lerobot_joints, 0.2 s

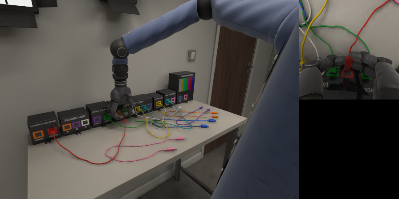R joints 113 22 -125 98 -61 15 72, 811 -92 48, 4 0 -100, -4 100 0, 11, tips 0 -19 159, 15 11 160, -15 18 161. Torso joints 660. Base. Camera 82 250 423, 77 -55 -33, -58 -81 0
{"j1.pos": 112.5, "j2.pos": 21.7, "j3.pos": -125.2, "j4.pos": 97.6, "j5.pos": -60.5, "j6.pos": 14.9, "j7.pos": 71.6, "grip.pos": 7, "thumb_x.pos": 0.0, "thumb_y.pos": -19.3, "thumb_z.pos": 158.6, "index_x.pos": 15.2, "index_y.pos": 10.9, "index_z.pos": 159.8, "middle_x.pos": -15.2, "middle_y.pos": 17.8, "middle_z.pos": 161.0, "t1.pos": 659.8, "forward.pos": 0.0, "left.pos": 0.0, "turn_left.pos": 0.0}

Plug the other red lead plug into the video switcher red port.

{"j1.pos": 112.5, "j2.pos": 21.5, "j3.pos": -125.2, "j4.pos": 97.4, "j5.pos": -60.5, "j6.pos": 14.6, "j7.pos": 71.5, "grip.pos": 0, "thumb_x.pos": 0.0, "thumb_y.pos": -7.6, "thumb_z.pos": 152.5, "index_x.pos": 15.2, "index_y.pos": 2.2, "index_z.pos": 155.6, "middle_x.pos": -15.2, "middle_y.pos": 6.2, "middle_z.pos": 155.7, "t1.pos": 659.8, "forward.pos": 0.0, "left.pos": 0.0, "turn_left.pos": 0.0}
